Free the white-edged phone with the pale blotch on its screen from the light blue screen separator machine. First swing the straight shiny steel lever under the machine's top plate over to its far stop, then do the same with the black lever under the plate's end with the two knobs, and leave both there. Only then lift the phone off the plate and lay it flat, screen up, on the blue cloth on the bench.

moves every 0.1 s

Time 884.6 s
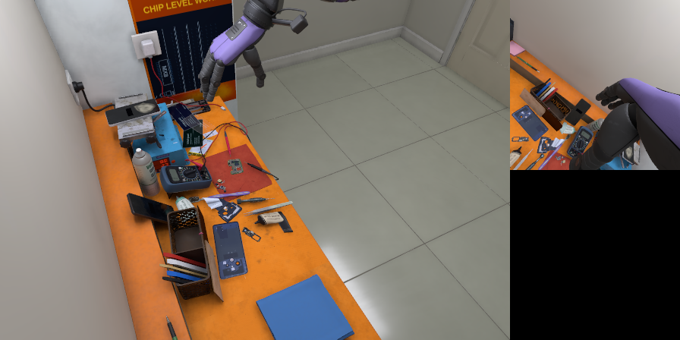C549 R490609403500600499410500457093t515490622i521603619m504605623r487605619l472601598e558580468

hold
B500504500
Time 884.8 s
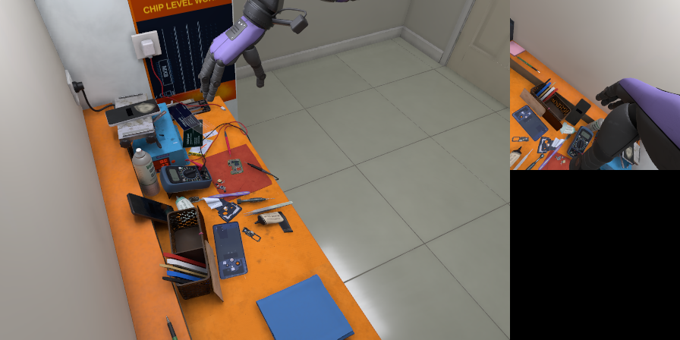C549 R490609403500600499410500457093t515490622i521603619m504605623r487605619l472601598e558580468

B500515500
B500530500
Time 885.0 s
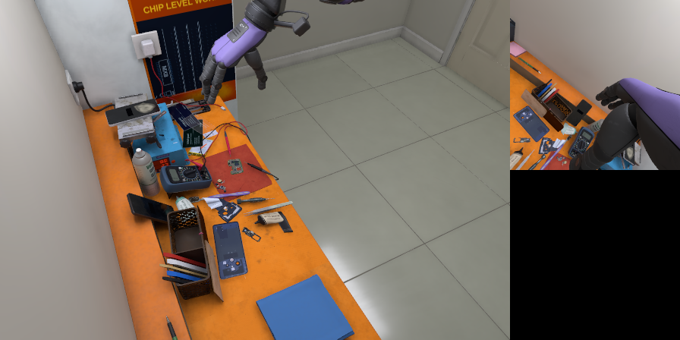C549 R492609400500600499410500457093t515490622i521603619m504605623r487605619l472601598e559580466

B500544500
B500554500
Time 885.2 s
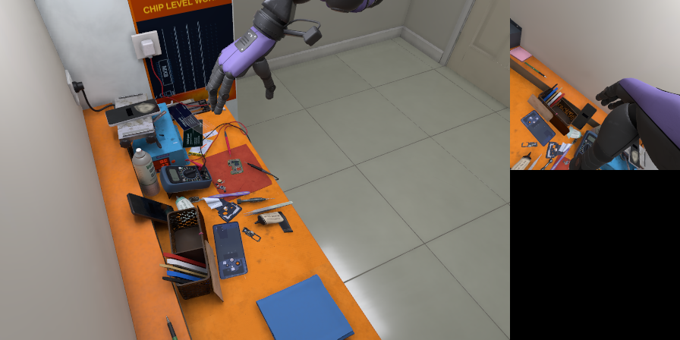C549 R496609390500600499410500457093t515490622i521603619m504605623r487605619l472601598e562580458

B500559500
B500559500
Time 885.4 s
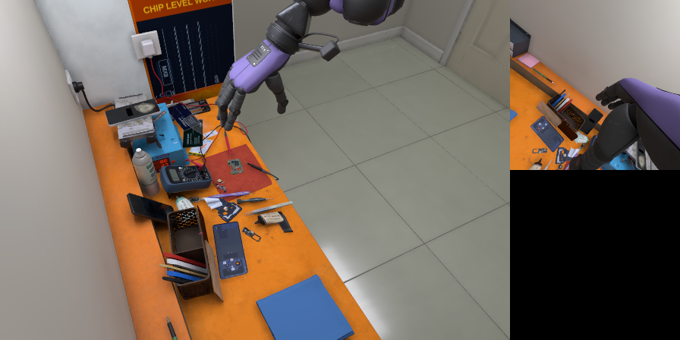C549 R502609379500600499410500457093t515490622i521603619m504605623r487605619l472601598e568580447

B500555500
B500547500
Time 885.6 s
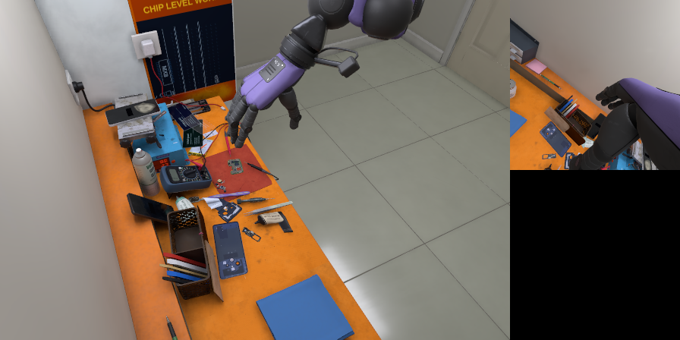C549 R507609368500600499410500457093t515490622i521603619m504605623r487605619l472601598e573580436

B500535500
B500520500
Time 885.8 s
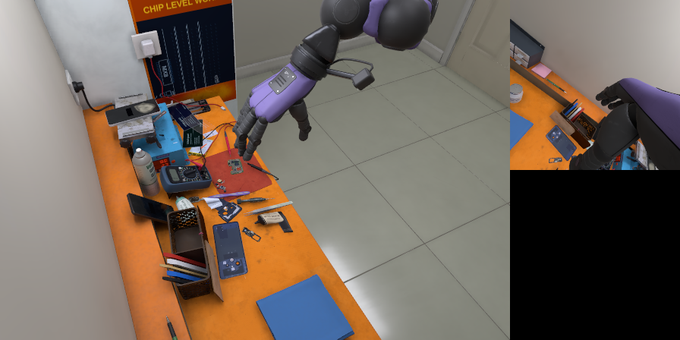C549 R510609362500600499410500457093t515490622i521603619m504605623r487605619l472601598e577580428

hold
hold
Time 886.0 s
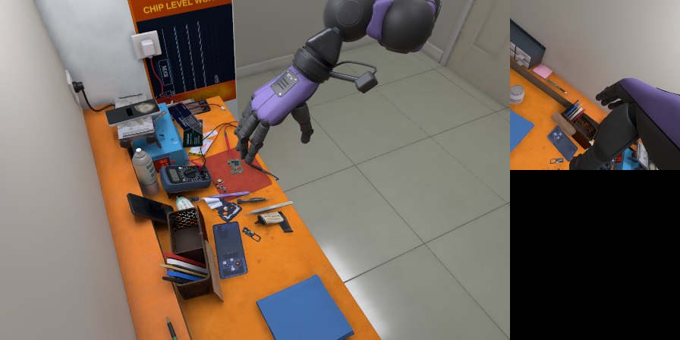C549 R510609361500600499410500457093t515490622i521603619m504605623r487605619l472601598e578580426

hold
hold
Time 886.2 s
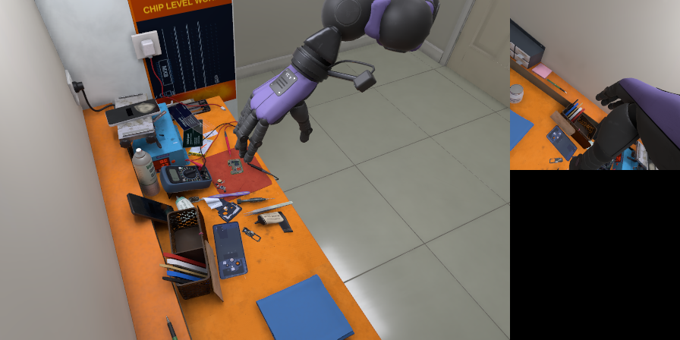C549 R510609362500600499410500457093t515490622i521603619m504605623r487605619l472601598e577580427

hold
hold
R500502500
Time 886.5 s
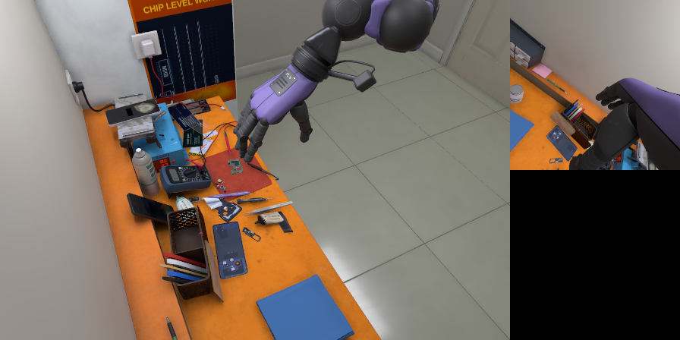C549 R510609362500600499410500457093t515490622i521603619m504605623r487605619l472601598e577580427

R500506500e500506500
R500511500e500511499
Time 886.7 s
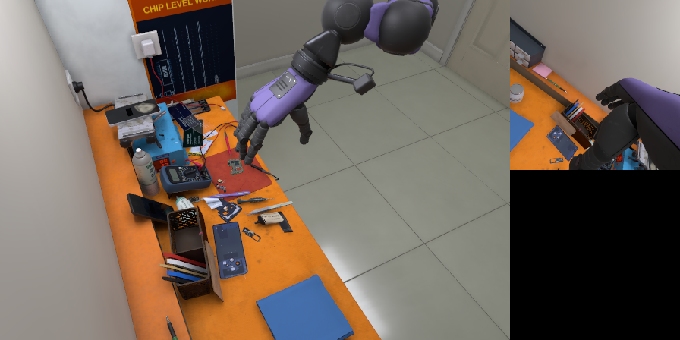C549 R510611362500600499410500457093t515490622i521603619m504605623r487605619l472601598e577581427

R500515500e500516499
R500519500e500519500
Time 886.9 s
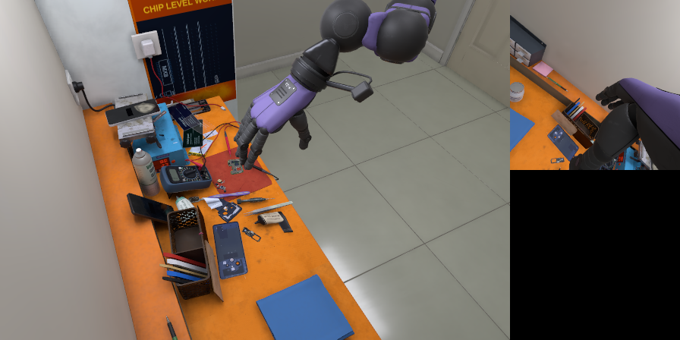C549 R510615362500600499410500457093t515490622i521603619m504605623r487605619l472601598e577584427

R500524500e501523502
R500527500e501524503
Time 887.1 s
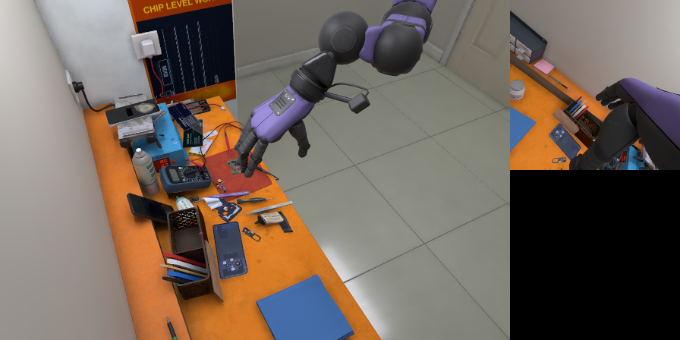C549 R510620362500600499410500457093t515490622i521603619m504605623r487605619l472601598e578589427

R500523500e501522502
R500519500e500519500
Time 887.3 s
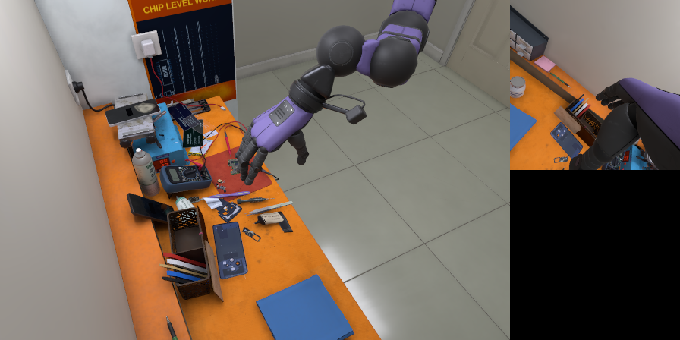C549 R510625362500600499410500457093t515490622i521603619m504605623r487605619l472601598e578594427

R500518500e500519500
R500519500e500519500
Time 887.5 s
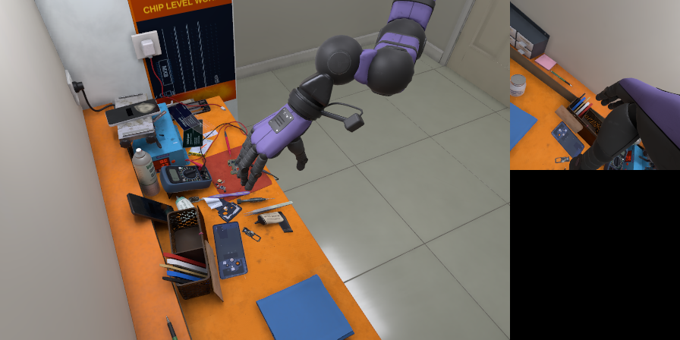C549 R510629362500600499410500457093t515490622i521603619m504605623r487605619l472601598e578598427

R500518500e500519499
R500519500e500520499
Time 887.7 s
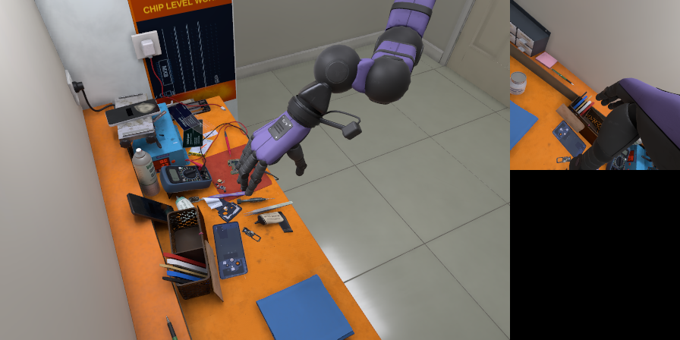C549 R510633362500600499410500457093t515490622i521603619m504605623r487605619l472601598e578602427

R500521500e500521500
R500521500e500521500
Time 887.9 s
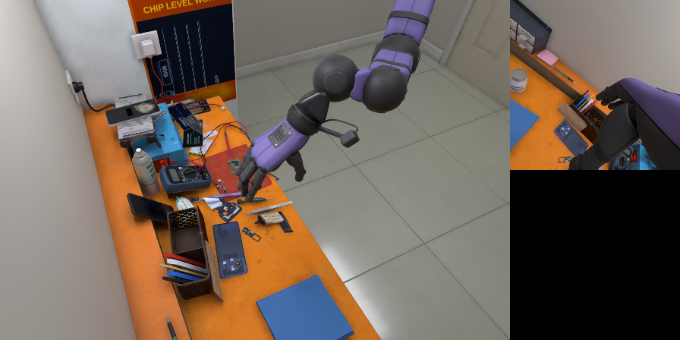C549 R510638362500600499410500457093t515490622i521603619m504605623r487605619l472601598e578606427

R500521500e500521500
R500520500e500521500
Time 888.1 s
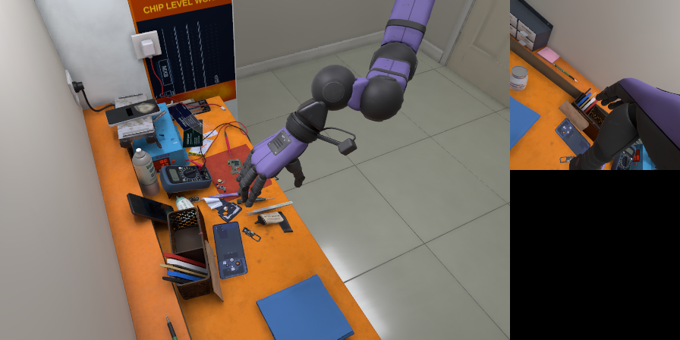C549 R510642362500600499410500457093t515490622i521603619m504605623r487605619l472601598e578611427

R500521500e500521500
R500522500e500521500
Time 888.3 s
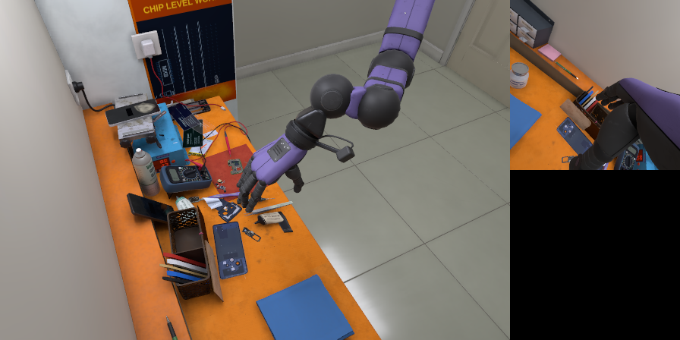C549 R510647362500600499410500457093t515490622i521603619m504605623r487605619l472601598e578616427

R500520500e500520500
R500519500e500520500
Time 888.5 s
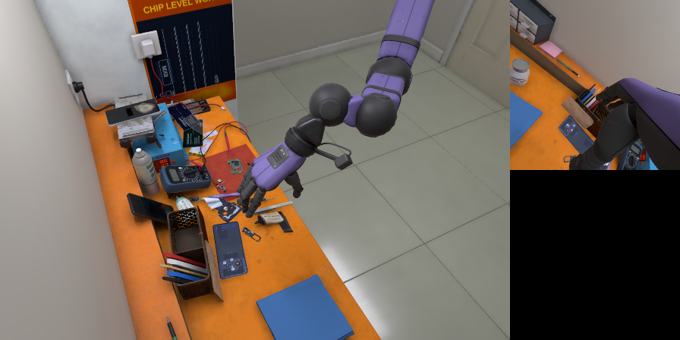C549 R510650362500600499410500457093t515490622i521603619m504605623r487605619l472601598e578620427

R500519500e500520500
R500520500e500520500
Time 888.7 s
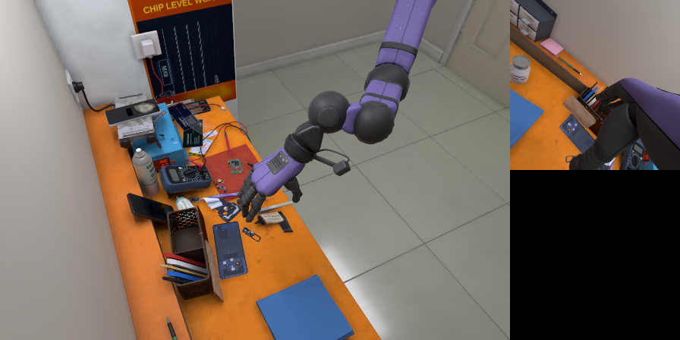C549 R510655362500600499410500457093t515490622i521603619m504605623r487605619l472601598e578624427

R500520500e500520500
R500520500e500520500
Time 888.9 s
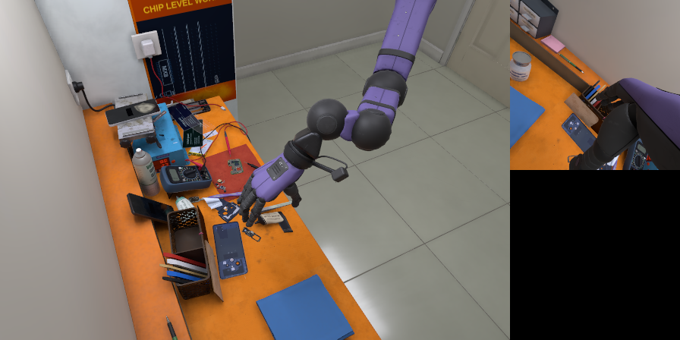C549 R510660362500600499410500457093t515490622i521603619m504605623r487605619l472601598e578629427

R500520500e500520500
R500520500e500520500
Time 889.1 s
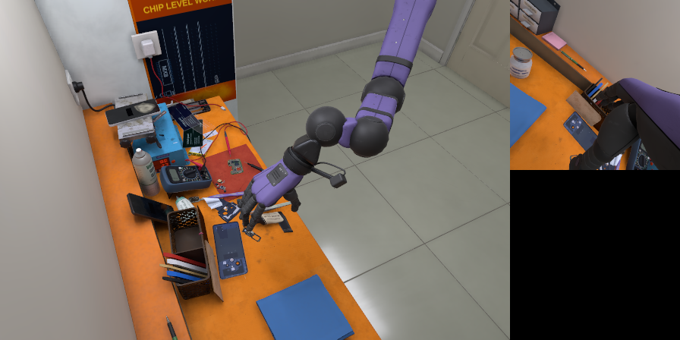C549 R510664362500600499410500457093t515490622i521603619m504605623r487605619l472601598e578633427

R500518500e499518499
R500513500e499515497
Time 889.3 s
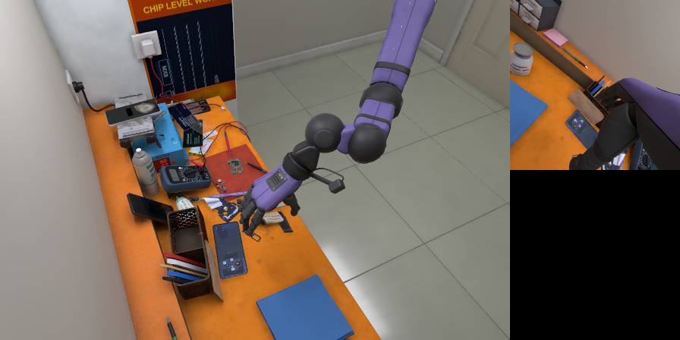C549 R510668362500600499410500457093t515490622i521603619m504605623r487605619l472601598e578637427

R500508500e499510497
hold
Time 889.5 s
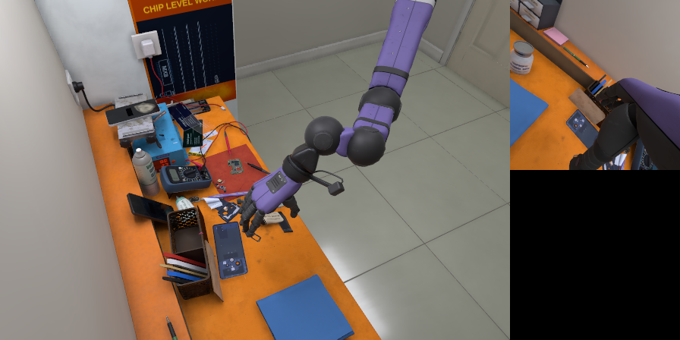C549 R510669362500600499410500457093t515490622i521603619m504605623r487605619l472601598e577639427

R500501500
hold
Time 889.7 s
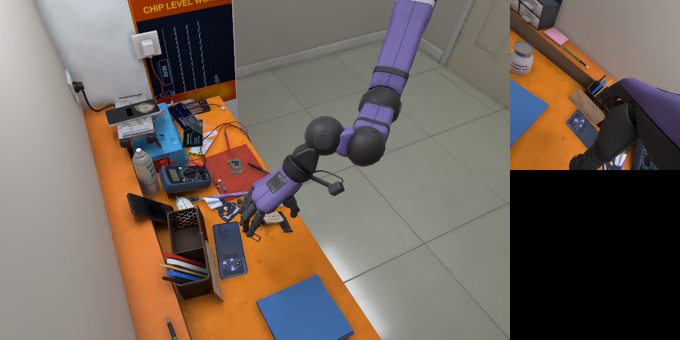C549 R510669362500600499410499457093t515490622i521603619m504605623r487605619l472601598e577639426

hold
hold
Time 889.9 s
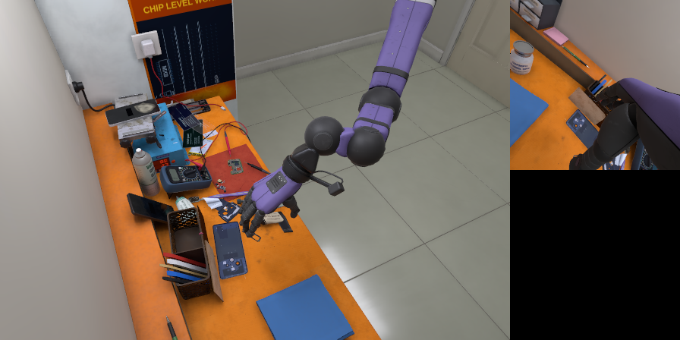C549 R510669362500600499410500457093t515490622i521603619m504605623r487605619l472601598e577639427

R490499505500501501500
R479497511500501503500
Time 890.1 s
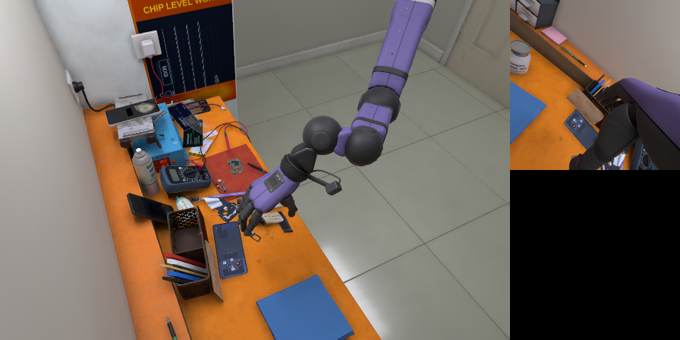C549 R507669363499600499409499458093t515490622i521603619m504605623r487605619l472601598e577640427

R466495518499502505500
R459494522499502506500
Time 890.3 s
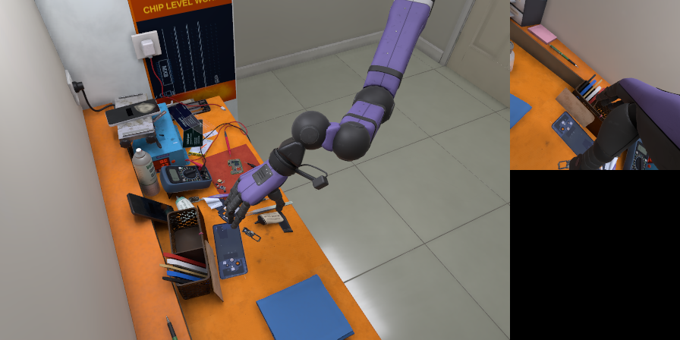C549 R500667367495600499409495459093t515490622i521603619m504605623r487605619l472601598e574641429

R454494525499503506500
R453494525499503507500
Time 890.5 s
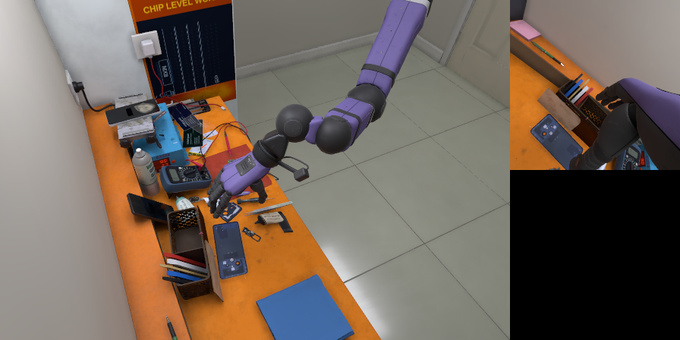C549 R492666371492600498408492461093t515490622i521603619m504605623r487605619l472601598e570642432

R454494526499503507500
R455493527499502507500
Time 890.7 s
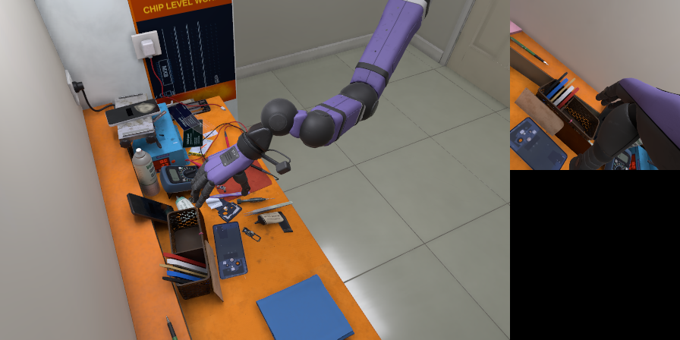C549 R479665378485599498408486463093t515490622i521603619m504605623r487605619l472602598e566643436

R456492529498502507500
R457493532498502508500
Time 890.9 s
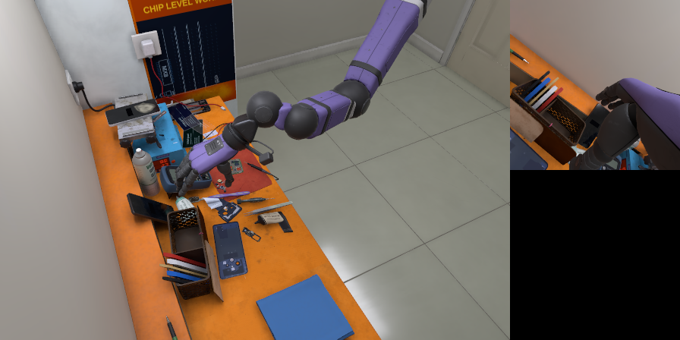C549 R469663384480598497408480465093t515490622i521603619m504605623r487605619l472602598e562644440

R459493534499502508500
R461493535499502507500
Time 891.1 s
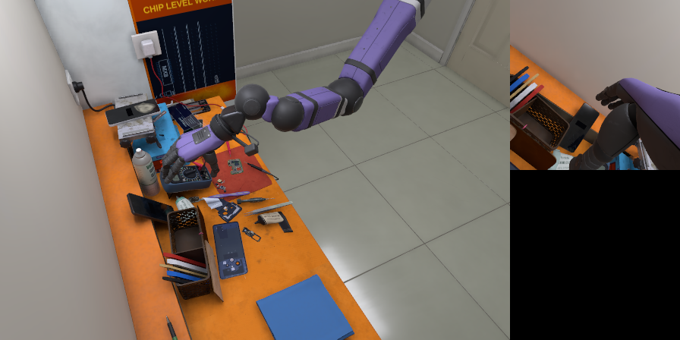C549 R460661392475597497409475466093t515490622i521603619m504605623r487605619l472602598e559646445

R462492536498502507500
R463493538498502507500
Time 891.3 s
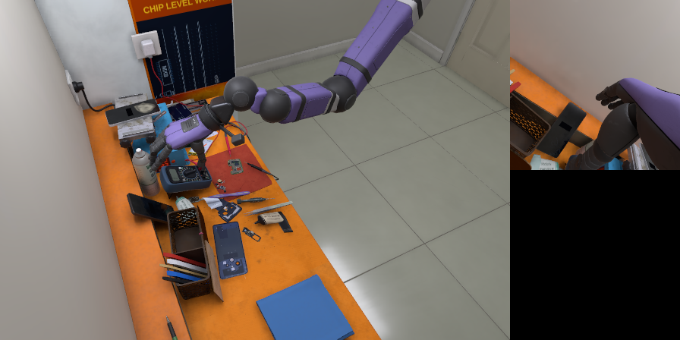C549 R452659399470595497410471468093t515490622i521603619m504605623r487605619l472602598e556647449

R464493539498502507500
R466492540498501507500
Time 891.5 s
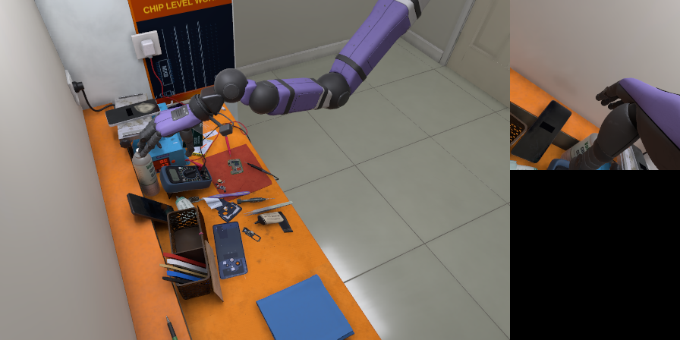C549 R444657408465594496411466469093t515490622i521603619m504605623r487605619l472602598e553648455

R469493543499501507500
R472494546499501507500
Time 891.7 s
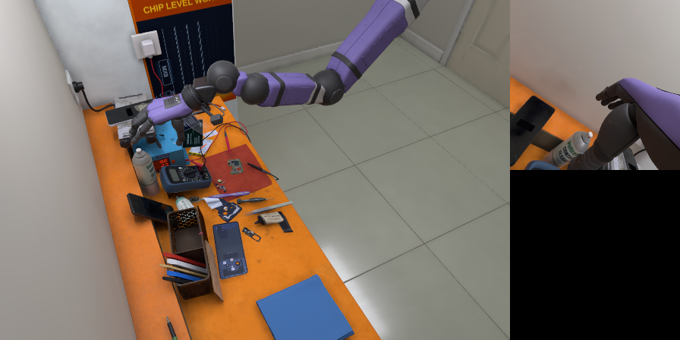C549 R437656417461592496413461470093t515490622i521603619m504605623r487605619l472602598e551649460

R474493547498500507500
R476495549498499506500
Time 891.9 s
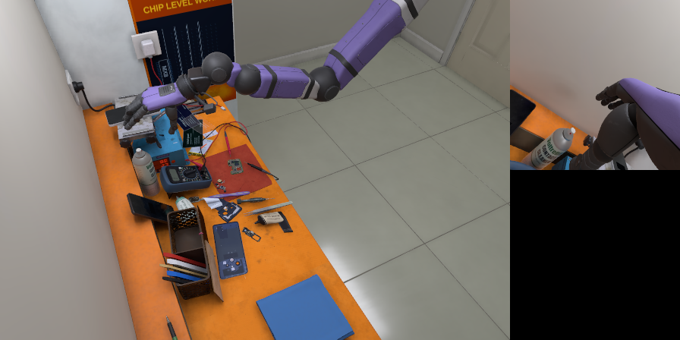C549 R432654427456590495415457470093t515490622i521603619m504605623r487605619l472602598e549651467

R480496550498499506500
R484496551498499506500
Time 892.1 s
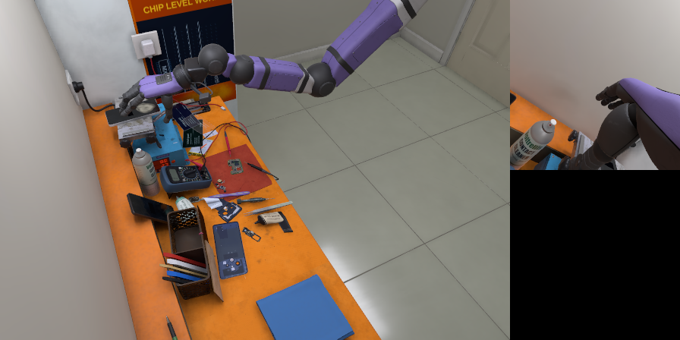C549 R427653438452588493417452470093t515490622i521603619m504605623r487605619l472602598e548652474

R489499553498499505500
R493500555498498504500
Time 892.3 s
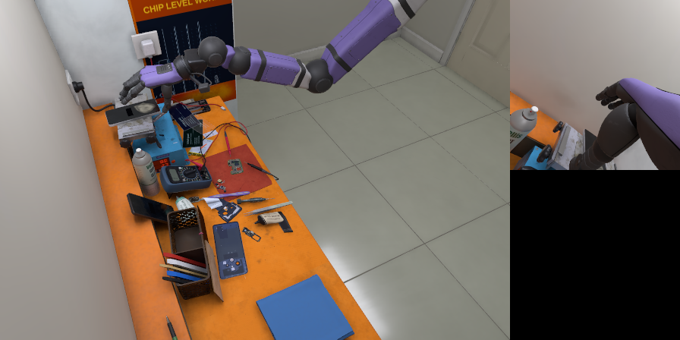C549 R425653450449586492419449470093t515490622i521603619m504605623r487605619l472602598e547654481

R498502555498497503500
R503504554499497503500
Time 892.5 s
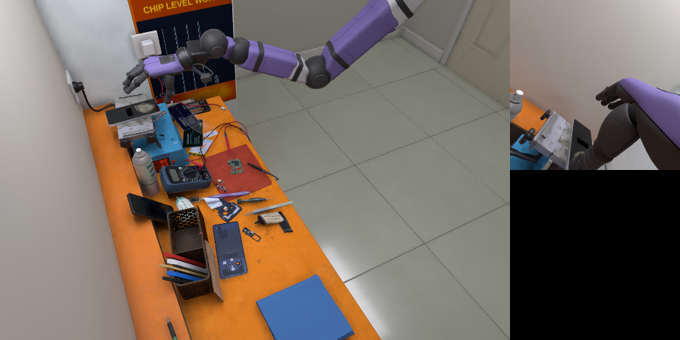C549 R425653461447585490421447469093t515490622i521603619m504605623r487605619l472602598e548656489

R509506553498497502500
R513508552498497501500
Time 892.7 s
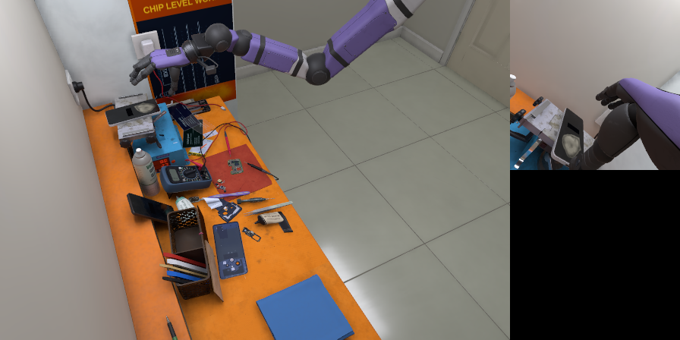C549 R427655473446584488422446468093t515490622i521603619m504605623r487605619l472602598e549657496

R518510551498496499500
R522512548498496498500
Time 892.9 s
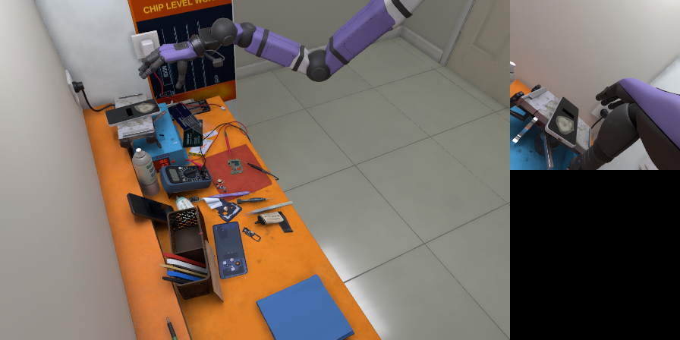C549 R431657483447584486423446466093t515490622i521603619m504605623r487605619l472602598e552659503

R527513545498496498500
R530514542498496497500
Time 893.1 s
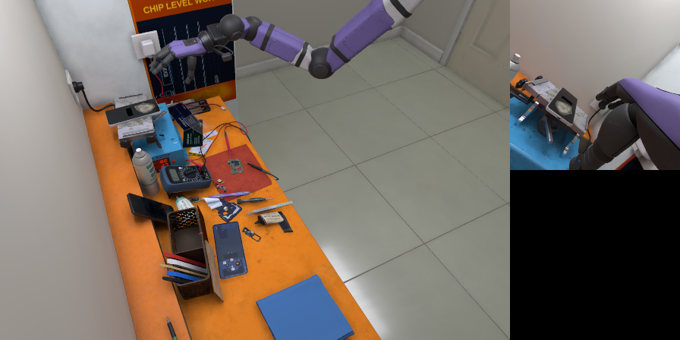C549 R437660493449584483423446465093t515490622i521603619m504605623r487605619l472602598e555660509

R532515540498496496500
R531514537498497495500
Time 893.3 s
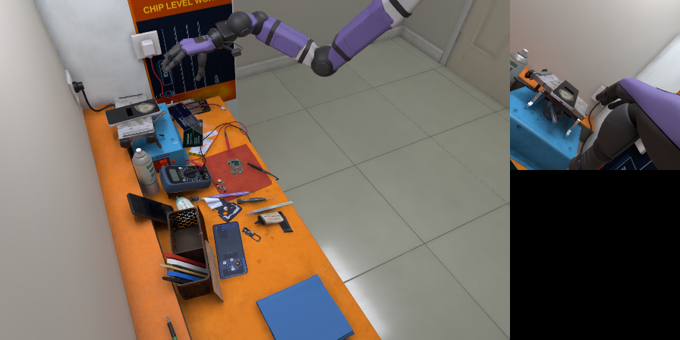C549 R442662499451585481423447464093t515490622i521603619m504605623r487605619l472602598e558661514

R525513528498497496500
R517509519499498497500
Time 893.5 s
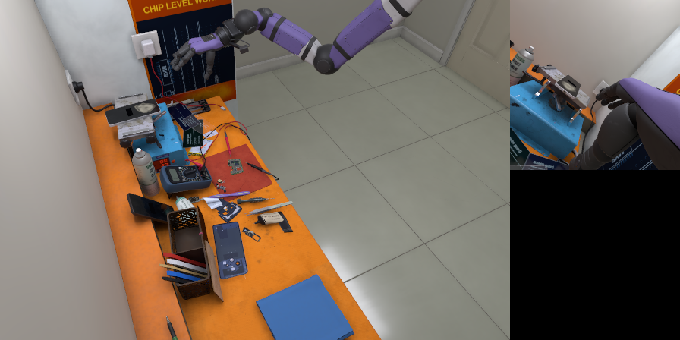C549 R449666507454586479422449463093t515490622i521603619m504605623r487605619l472602598e561662518

R508504509
hold
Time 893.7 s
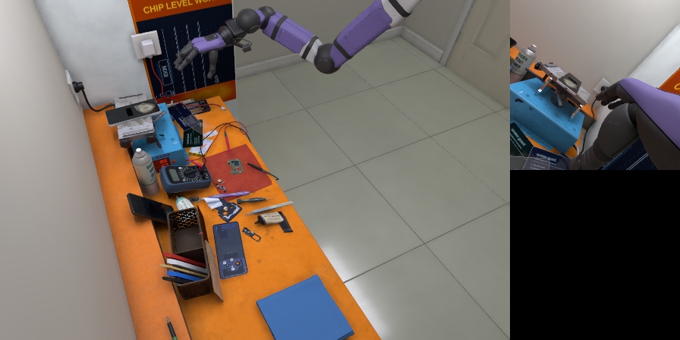C549 R451666508455587479422450463093t515490622i521603619m504605623r487605619l472602598e562662519

R500500500
R500500500
hold
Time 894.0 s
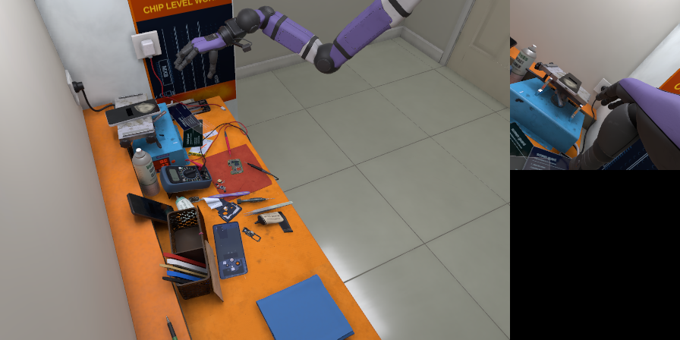C549 R451666508455587479422450463093t515490622i521603619m504605623r487605619l472602598e561662519

hold
Rt505503501i500502499
Rt531520502i501512494m500508498r500503499
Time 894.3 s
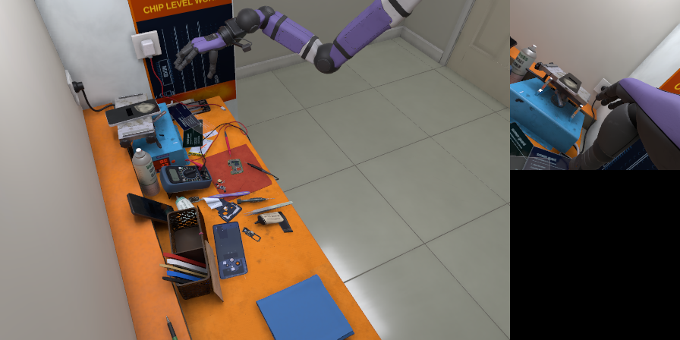C549 R451666508455587479422450463093t516491622i521604619m504605623r487605619l472602598e561662519

Rt555550491i503526485m500517495r499511495l498504497
Rt554577471i505532477m500535483r497526484l495507495
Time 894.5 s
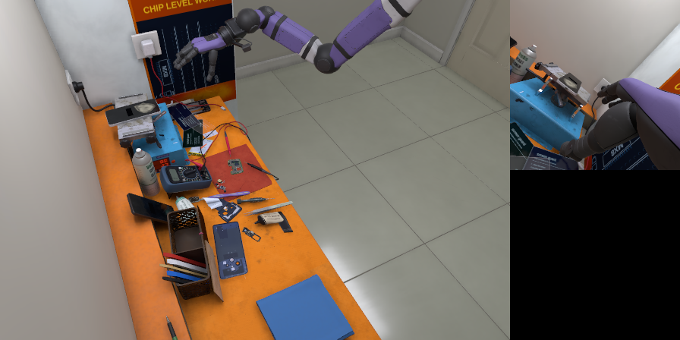C549 R451666508455587479422450463091t546508624i522616613m504613621r487609618l471602598e561662519

Rt521587455i504522482m500533480r496528480l491513489
Rt487569460m501520486r496524479l491513487
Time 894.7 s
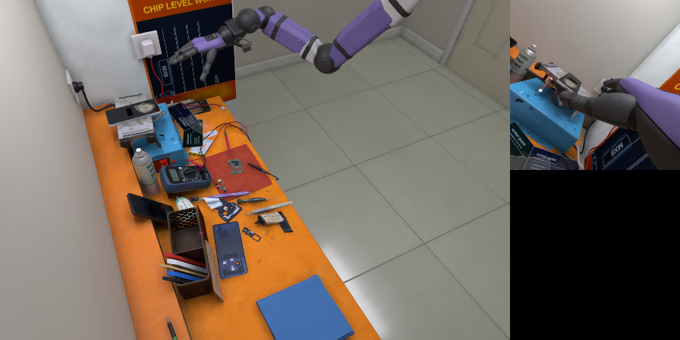C549 R451666508455587479422450463058t580564598i526635598m504637609r485629606l467609593e561662519

Rm501510491
Rt486514492i501500500m500503497r499506493
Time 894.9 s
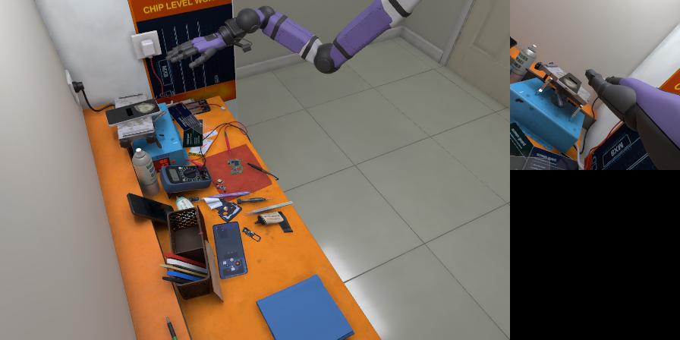C549 R451666508455587479422450463028t563598577i526638596m505644603r483640595l461617585e561662519

Rt495499504i501493507m500486510r500494506l499500500
Rt493490512i503488511m500432522r502454525l502481514
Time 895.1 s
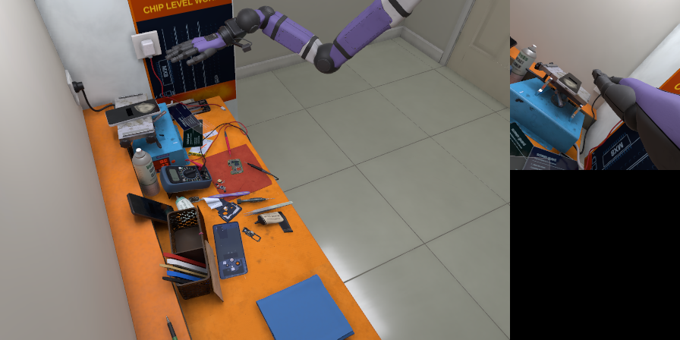C549 R451666508455587479422450463024t558601577i527636597m504643604r483640595l461618584e561662519

Rt485483516i502479516m501393491r506406510l510441517
Rt478480515i502484511m501405462r508398472l517420493
